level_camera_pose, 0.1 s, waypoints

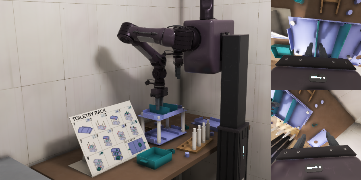R 269 329 2008, 0 100 0, 1 0 100, 72. L 131 485 1799, -1 100 -2, 68 2 73, 22. Base. Camera 685, -1 20 98, 100 3 0
R567582752500600500501500600072 L533621700499600498568502573022 B500500500

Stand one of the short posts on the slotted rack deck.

R568582752500600499501501600072 L534608699499600498568502573022
